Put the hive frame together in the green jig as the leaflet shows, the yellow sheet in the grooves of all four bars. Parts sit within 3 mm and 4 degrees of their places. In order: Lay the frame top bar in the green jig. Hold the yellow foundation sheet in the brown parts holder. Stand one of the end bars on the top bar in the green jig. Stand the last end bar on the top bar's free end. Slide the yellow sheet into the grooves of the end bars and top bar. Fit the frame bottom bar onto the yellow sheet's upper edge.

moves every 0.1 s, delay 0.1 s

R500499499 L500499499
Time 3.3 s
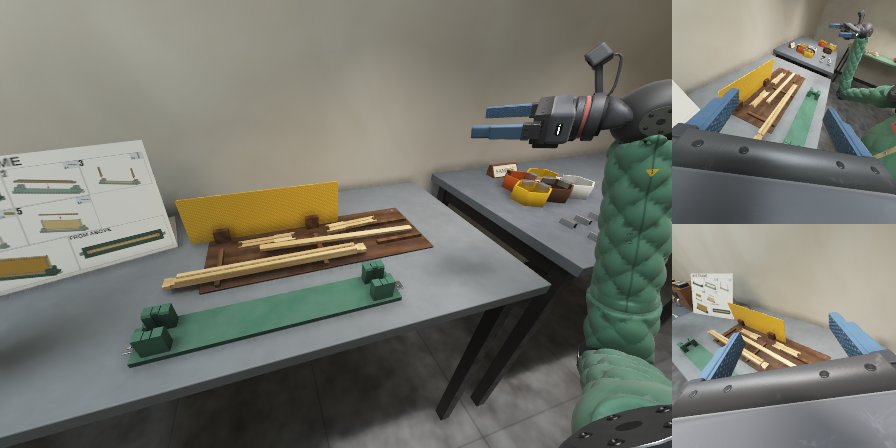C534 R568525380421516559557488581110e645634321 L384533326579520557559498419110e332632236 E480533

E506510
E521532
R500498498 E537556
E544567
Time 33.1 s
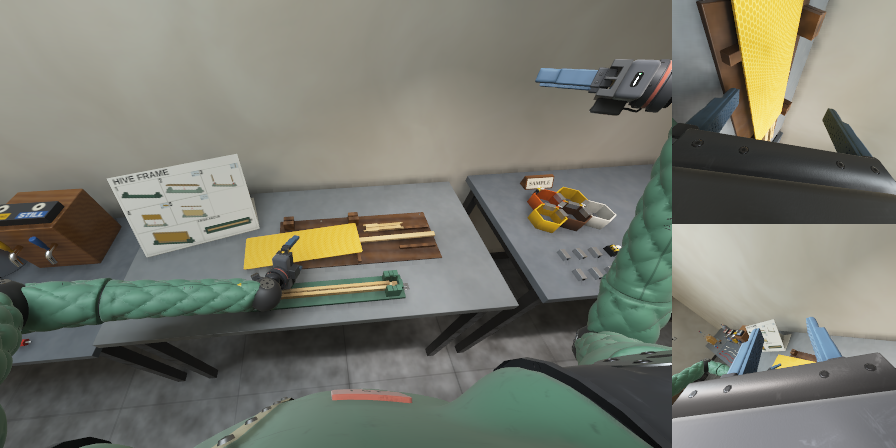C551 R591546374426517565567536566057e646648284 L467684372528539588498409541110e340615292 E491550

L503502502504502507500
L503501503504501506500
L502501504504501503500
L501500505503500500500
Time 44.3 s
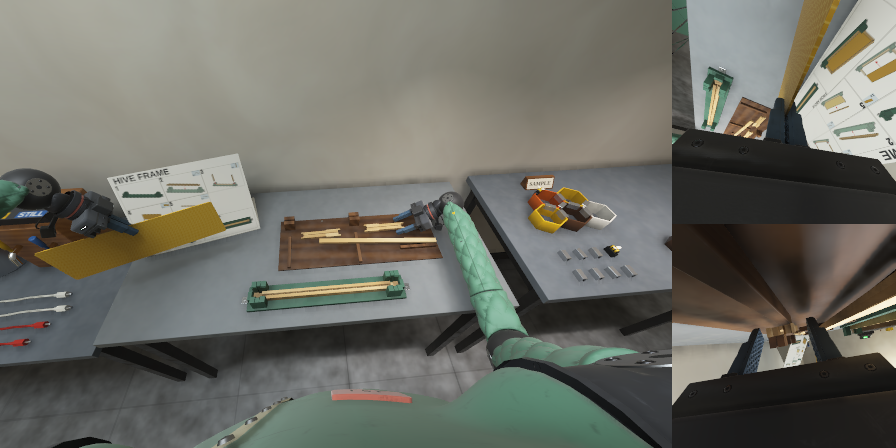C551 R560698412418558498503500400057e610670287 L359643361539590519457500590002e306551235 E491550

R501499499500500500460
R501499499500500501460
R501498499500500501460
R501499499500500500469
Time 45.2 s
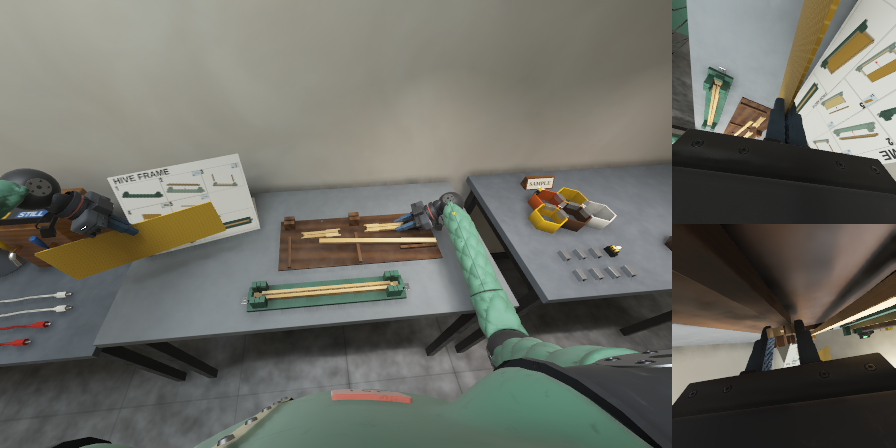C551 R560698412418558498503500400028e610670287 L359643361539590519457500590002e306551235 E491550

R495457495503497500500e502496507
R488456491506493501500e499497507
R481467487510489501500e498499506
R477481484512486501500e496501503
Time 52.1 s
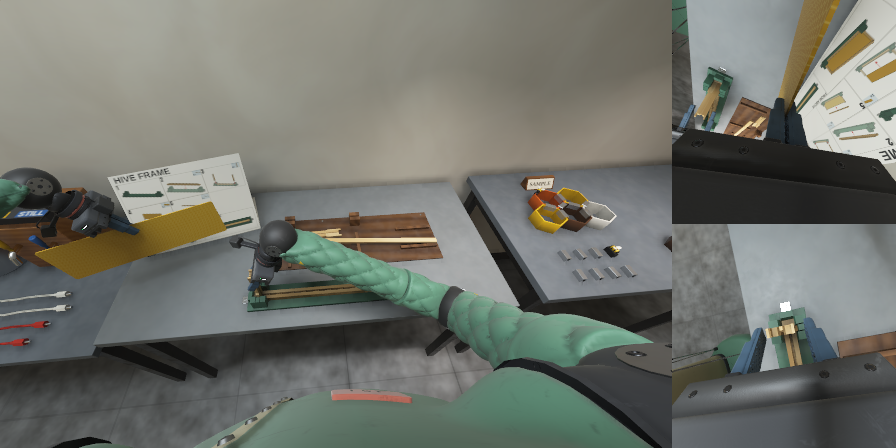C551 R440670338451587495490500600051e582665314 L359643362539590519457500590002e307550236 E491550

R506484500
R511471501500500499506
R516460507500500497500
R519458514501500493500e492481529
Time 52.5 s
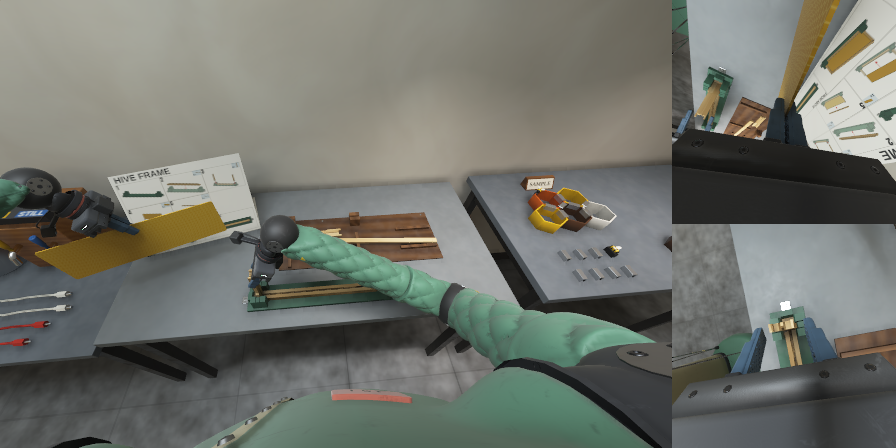C551 R442664338452587495490500600051e583664317 L360643362539590519457500590002e307550236 E491550

R520469524502500488500
R517486531502499483500e489465546
R515496536502499481500e495451556
R516498538502500481500e498441559
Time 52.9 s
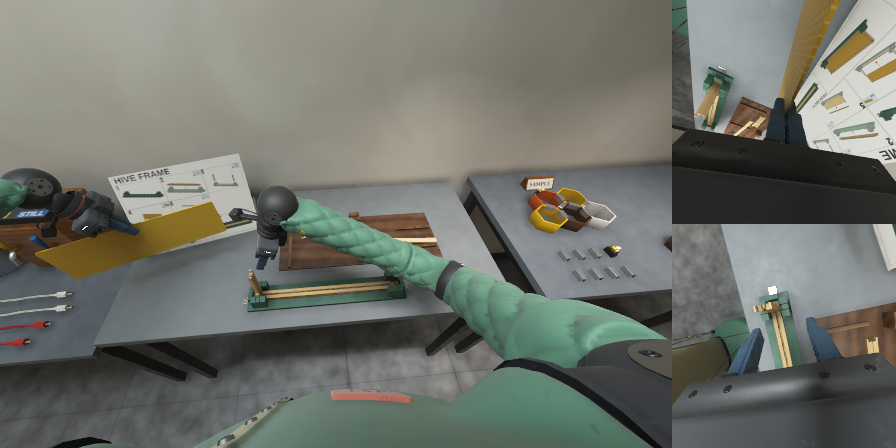C551 R449652348466594497490499599057e580653332 L359643362539590519457500590002e307550236 E491550

R517502537502500481500e498439554
R517506536502500481500e495439549
R518511536502500481500e493435545
R518515535502500481500e489435540
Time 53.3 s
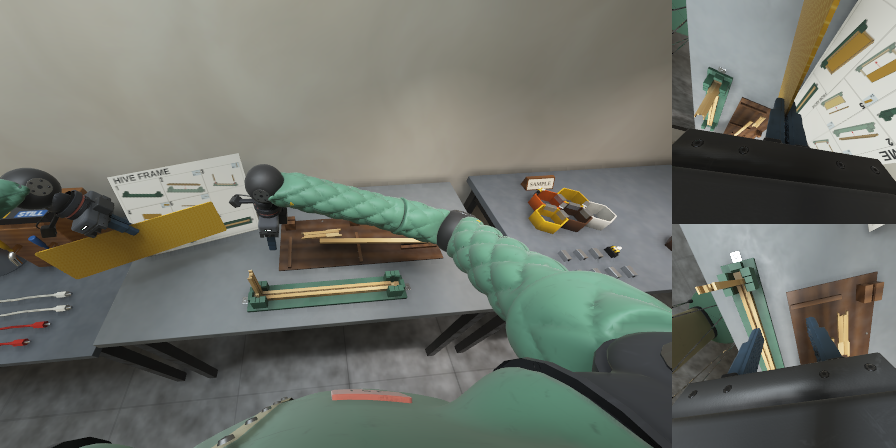C551 R455654364495600500489499599057e581627354 L360643361539590519457500590002e307550235 E491550

R519519538502500481500e484434536
R520524538502499481500e477438531
R521528538502499481500e472455521
R522531538502500481500e468468514
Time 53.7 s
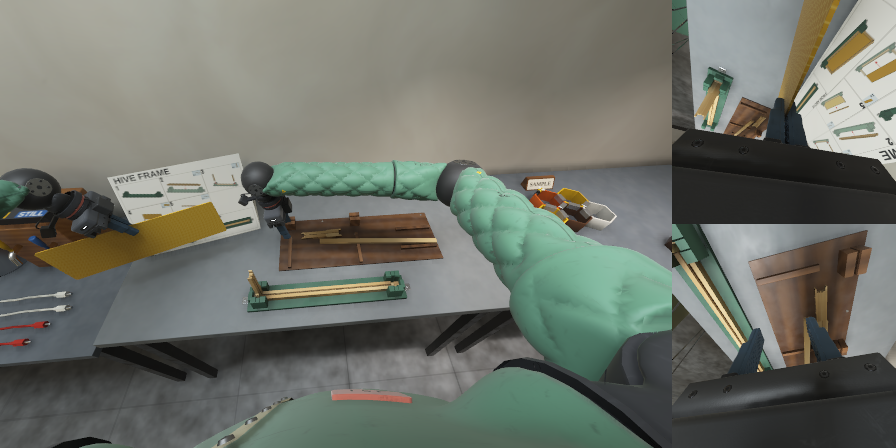C551 R463663380523597503489499599057e576600369 L359643361539590519457500590002e307550235 E491550

R521532536502500482500e464479509
R520530534502500483500e462489505
R516524527502500486500e463493503
R512517520501499490500e466491503
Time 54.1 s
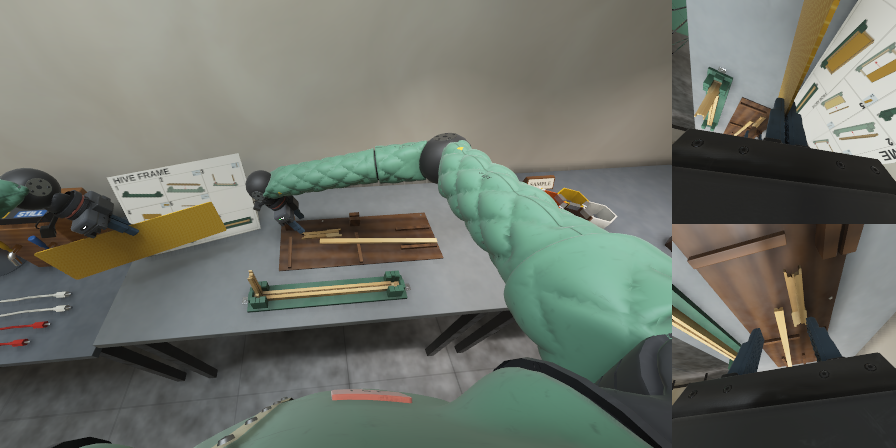C551 R472677396549587505489500599057e565589373 L360643361539590519457500590002e307550234 E491550

R506507510501499495500e478494501
R503502502e487502499
Re491504499
hold
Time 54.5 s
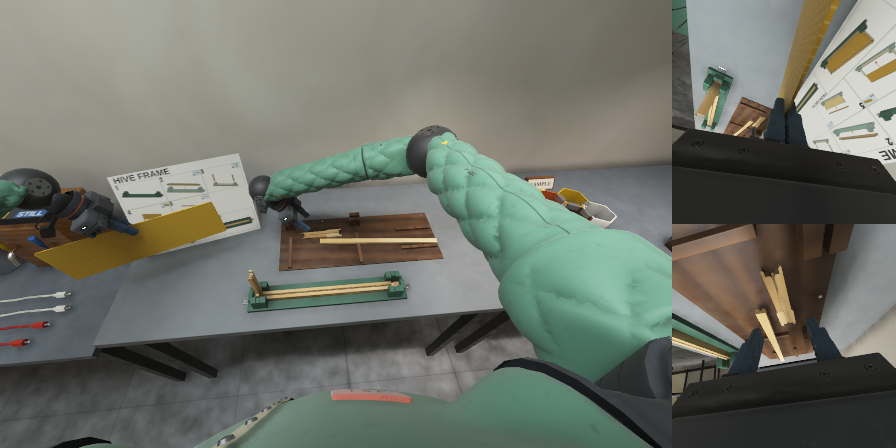C551 R475682402557582507488500599057e558586374 L360643361539590519457500590002e307550234 E491550

R501498499500500500500
R501500499
R505512499
R511525499
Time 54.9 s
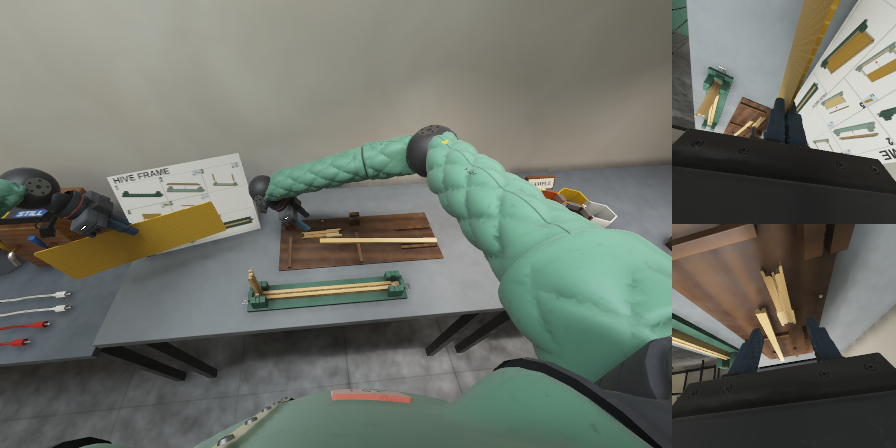C551 R475682402557582507488500599057e558586374 L360643361539590519457500590002e307550234 E491550

R513533500
R511532500
R507527499
R503520499
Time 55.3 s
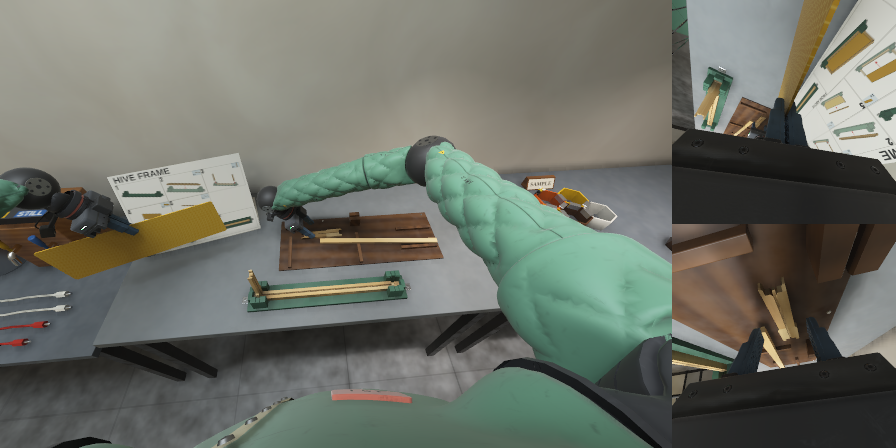C551 R479695402557582507488500599057e558592372 L360643361539590519457500590002e307550234 E491550

R501510499
hold
hold
R501498499500500500460
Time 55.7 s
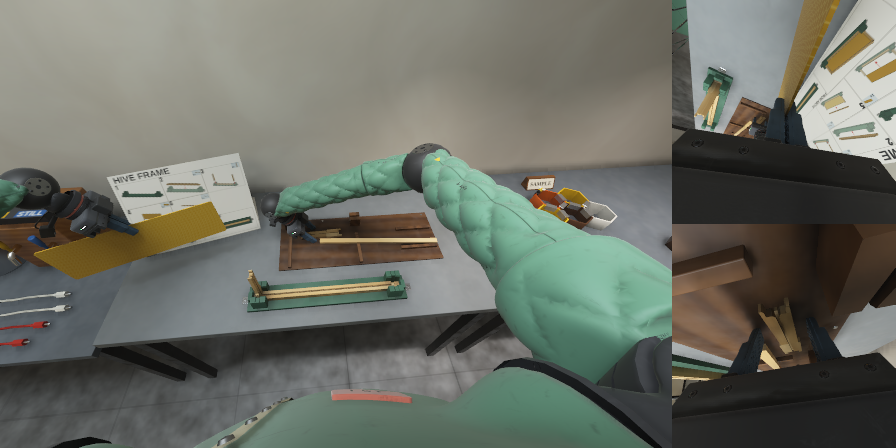C551 R480701402557582507488500599057e557595371 L360643361539590519457500590002e307550234 E491550

R501498499500500500460
R501499499500500500460
R501499499500500500467
hold
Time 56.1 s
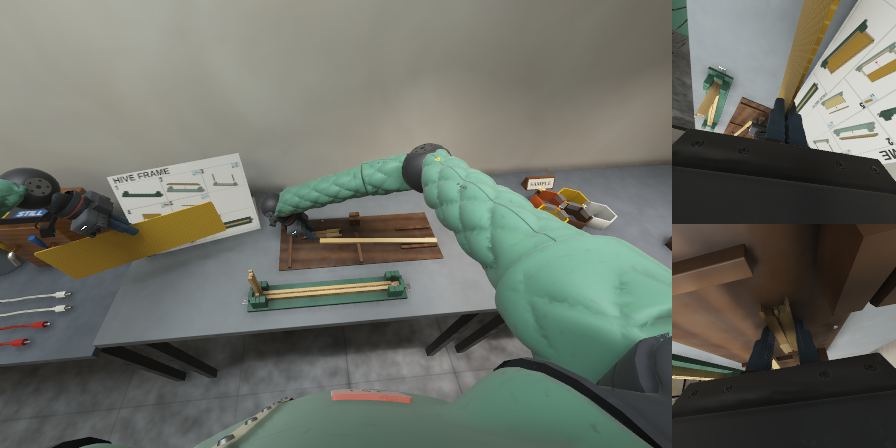C551 R480701402557582507488500599027e557595371 L360643361539590519457500590002e307550234 E491550

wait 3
R501484499
R502468499500499500500
R504456497497497500500
R508456493493494500500
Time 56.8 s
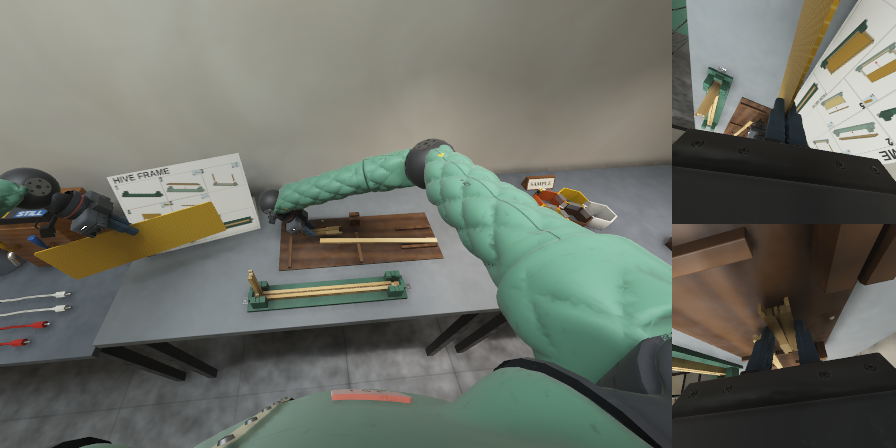C551 R480694402557582507487500599027e559591373 L360643361539590519457500590002e307550234 E491550

R512465490490490499500
R514480487488488498500
R516488487487487498500
R515490487486487499500
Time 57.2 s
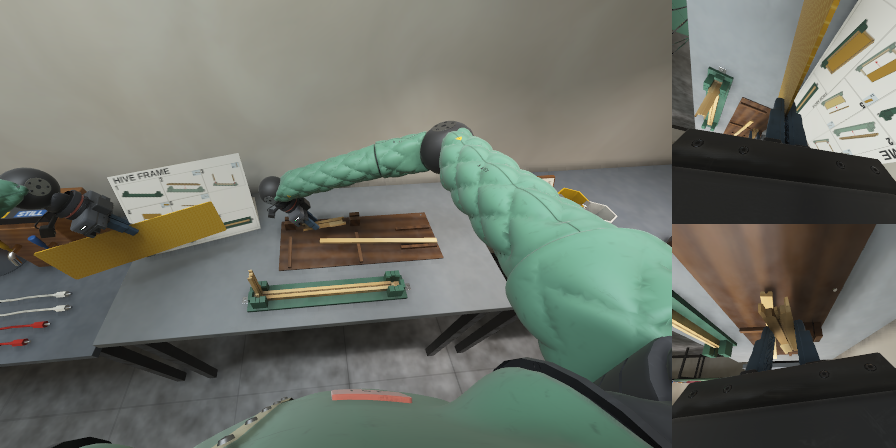C551 R484681399557582504474513596027e566583375 L360642361539590519457500590002e307550234 E491550

R515491487486487499500e501485503
R516490487487487498500e498479504
R516488487487486498500e500484503
R516490486486487498500e503493501
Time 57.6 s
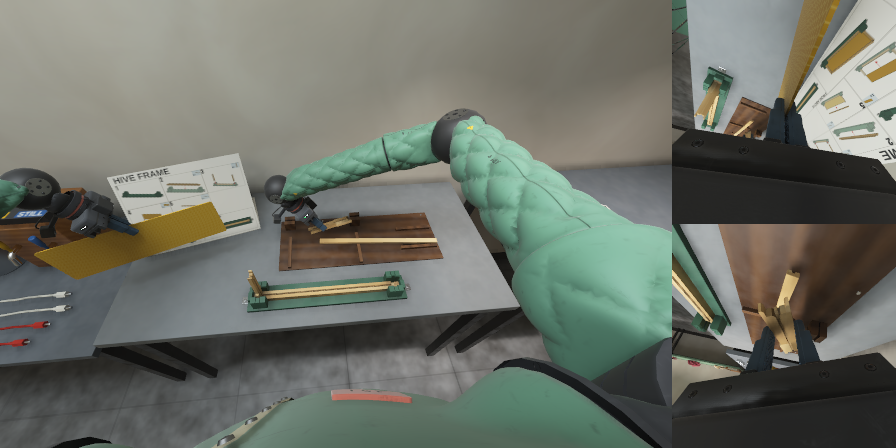C551 R490677393559581499457532584027e570576376 L360643361539590519457500590002e307550234 E491550

R516490486486487499500
R516490487487487499500
R516490488487487498500
R515489487487487498500
